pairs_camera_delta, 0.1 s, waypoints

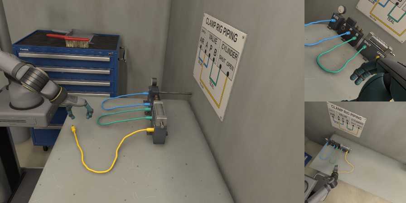R -274 55 854, -6 75 66, 98 -10 19, 40, tips 13 13 104, 20 66 105, 6 66 105. Base. Camera 571, 9 -87 -48

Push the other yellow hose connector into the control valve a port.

position x=-34 y=+19 z=+12 rotation rx=+1.1 ry=-8.4 rz=-3.9 grip=-1 thumb thumb_x=+0 thumb_y=+0 thumb_z=+0 index index_x=+0 index_y=+0 index_z=+0 middle middle_x=-1 middle_y=+0 middle_z=+0 | base forward=+0 left=+0 turn_left=+0.0
